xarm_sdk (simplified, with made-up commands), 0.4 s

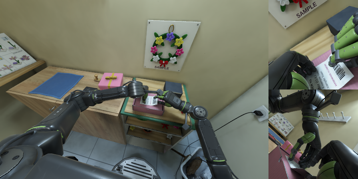R 476 -39 901, 38 72 -58, 9 60 80, 10, tips 15 28 125, 15 63 125, 6 43 74, -10 40 66, -21 39 59. L 483 32 884, 5 -13 -99, -100 0 -5, 40, tips 15 -19 124, 21 -74 125, 4 -74 125, -13 -75 121, -28 -77 109. Base. Camera 101 18 1346, 69 16 -71, 22 -97 0
right.set_servo_cartesian([476.0, -39.5, 900.9, 126.1, 9.4, 159.1])
right.set_gripper_position(88)
right.move_thumb(15.4, 28.2, 124.6)
right.move_index(15.3, 62.8, 125.3)
right.move_middle(5.8, 43.4, 74.1)
right.move_ring(-10.1, 40.3, 66.0)
right.move_little(-21.4, 38.8, 59.4)
left.set_servo_cartesian([482.6, 31.5, 883.6, -176.8, -7.6, -90.6])
left.set_gripper_position(357)
left.move_thumb(15.3, -19.0, 124.4)
left.move_index(20.6, -74.1, 125.0)
left.move_middle(4.0, -74.4, 125.1)
left.move_ring(-12.9, -74.8, 121.3)
left.move_little(-27.6, -77.0, 108.9)
base.move(0.0, 0.0, 0.0)

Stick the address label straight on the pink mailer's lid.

right.set_servo_cartesian([476.0, -58.0, 904.0, 126.1, 9.4, 159.1])
right.set_gripper_position(82)
right.move_thumb(15.0, 29.0, 124.4)
right.move_index(15.7, 62.7, 125.3)
right.move_middle(5.7, 43.5, 74.3)
right.move_ring(-10.1, 40.2, 66.1)
right.move_little(-21.1, 38.8, 59.4)
left.set_servo_cartesian([482.5, 31.8, 882.4, -177.0, -7.6, -90.5])
left.set_gripper_position(361)
left.move_thumb(15.2, -18.8, 124.4)
left.move_middle(3.4, -76.1, 125.3)
left.move_ring(-13.0, -74.1, 121.3)
left.move_little(-27.7, -77.1, 108.9)
base.move(-0.1, 0.0, 0.0)
